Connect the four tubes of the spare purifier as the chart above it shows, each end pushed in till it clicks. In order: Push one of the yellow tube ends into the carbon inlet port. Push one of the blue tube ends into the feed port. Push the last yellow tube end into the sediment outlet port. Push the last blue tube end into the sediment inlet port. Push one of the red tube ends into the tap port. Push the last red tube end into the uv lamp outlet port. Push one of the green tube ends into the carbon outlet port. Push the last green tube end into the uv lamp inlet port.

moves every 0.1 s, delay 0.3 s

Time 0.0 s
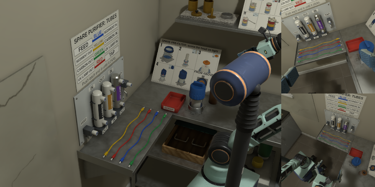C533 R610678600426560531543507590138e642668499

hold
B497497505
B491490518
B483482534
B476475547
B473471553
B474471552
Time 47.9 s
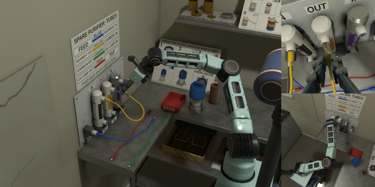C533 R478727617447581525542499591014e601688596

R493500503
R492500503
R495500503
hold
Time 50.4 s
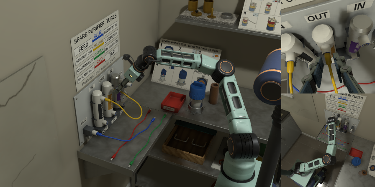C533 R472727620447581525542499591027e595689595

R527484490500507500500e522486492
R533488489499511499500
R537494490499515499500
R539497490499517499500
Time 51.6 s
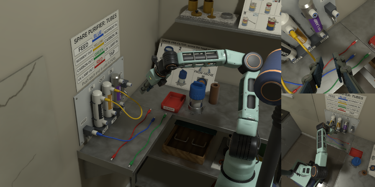C533 R509726612468582548583500556027e619669579

R519542502499516500500e490498500
R518544502499515500500e488502504
R518546502499515499500e485504507
R517546501499514499500e483506509
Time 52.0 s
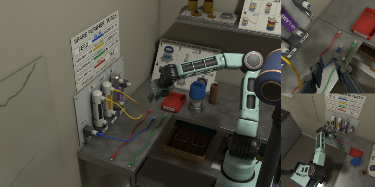C533 R519742614482582554595500532027e617667577

R516545501499513500500e483509512
R515541501499512500500e484511513
R511530501499510500500e488510511
R507518500499506500500
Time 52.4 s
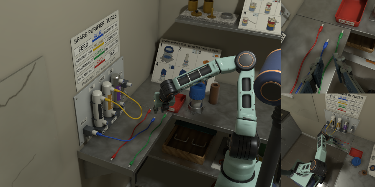C533 R527762615494583556599499511027e610670580

R503508500
R501503500
R500500500500500500500
hold
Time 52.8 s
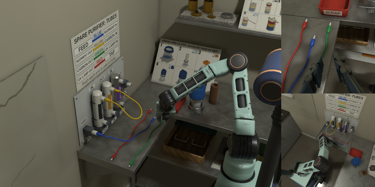C533 R531774615501583556600500499027e606673584

R499500500
R497502505
R494505512
R489509520
R485512527
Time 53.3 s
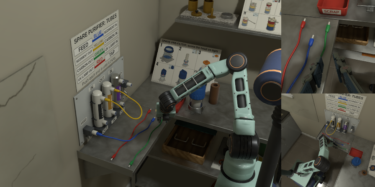C533 R531774616501583556600500499027e606673584

R483514531500501500500e487522517
R483514531e487523517
R483515528
R485515523
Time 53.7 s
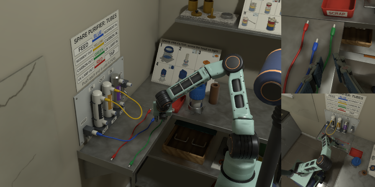C533 R526778625501583555600499498027e601680590

R490515515
R494514508
R498510503
R500507501
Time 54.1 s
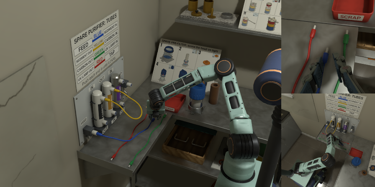C533 R519785636502583555600499497027e595688595

hold
hold
hold
R500502499499500500490
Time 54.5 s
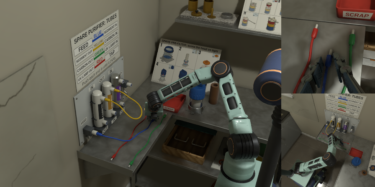C533 R518789638502583556600500498027e594690596

R500502500499500500490
R500502500500500500490
R500502500500500500490
R500501500500500500491
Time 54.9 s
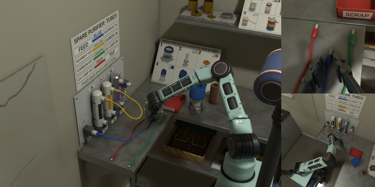C533 R518789638502583555600500498020e595690596

R500501500500500500491
R500501500500500500491
hold
R500501500499500500493
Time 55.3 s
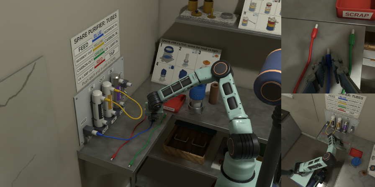C533 R518789638502583556600500498016e594690596

R500501500499500500493
R500501499500500500493
hold
hold
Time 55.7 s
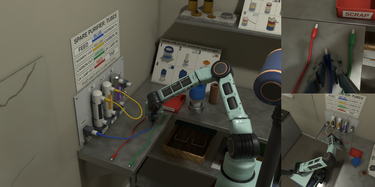C533 R518789638502583555600500498014e595690596

R500496499499497501500
R499491497500495503500
R497483495500491506500e524490496
R494480493499488508500e531490495
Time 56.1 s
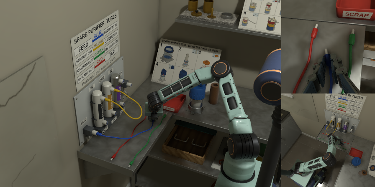C533 R518788638500583555600500499014e596689596

R490481492499486509500e531492496
R484485490498484510500
R481487489497484510500
R480489489497484510500
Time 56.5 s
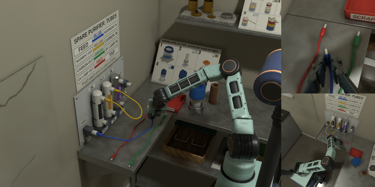C533 R516781635482583553598511516014e607685594

R480490488497484510500
R480491488496484509500
R480490488495484509500
R480490489495484509500e518523510
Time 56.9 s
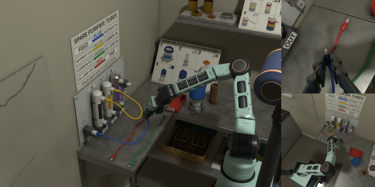C533 R507776630459581542589526537014e617686594

R481489489494484509500
R480489489494484509500
R480490488494484508500
R480490488493484507500
